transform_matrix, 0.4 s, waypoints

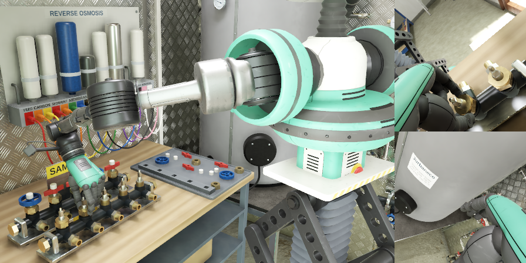R 265 -355 486, -1 0 -100, 88 -48 -1, 96, tips 15 -12 123, 21 106 124, 4 106 125, -13 107 122, -28 104 102. L 365 487 83, 0 0 -100, 97 24 0, 15, tips 18 -26 125, 15 -67 125, 7 -45 63, -10 -43 56, -22 -42 51. Base. Camera -505 753 597, 77 -56 -32, -58 -81 1
right matrix: 0.477 0.879 -0.011 0.265 0.879 -0.477 0.004 -0.355 -0.002 -0.012 -1.000 0.486; gripper: 0.096; thumb: 0.015 -0.012 0.123; index: 0.021 0.106 0.124; middle: 0.004 0.106 0.125; ring: -0.013 0.107 0.122; little: -0.028 0.104 0.102
left matrix: -0.235 0.972 0.004 0.365 0.972 0.235 -0.003 0.487 -0.004 0.003 -1.000 0.083; gripper: 0.015; thumb: 0.018 -0.026 0.125; index: 0.015 -0.067 0.125; middle: 0.007 -0.045 0.063; ring: -0.010 -0.043 0.056; little: -0.022 -0.042 0.051
base: 0.000 0.000 0.000

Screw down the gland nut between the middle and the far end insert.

right matrix: 0.476 0.879 -0.011 0.264 0.879 -0.476 0.004 -0.355 -0.002 -0.011 -1.000 0.486
left matrix: -0.235 0.972 0.002 0.364 0.972 0.235 0.000 0.487 0.000 0.002 -1.000 0.083; gripper: 0.014; thumb: 0.018 -0.025 0.125; little: -0.021 -0.042 0.051
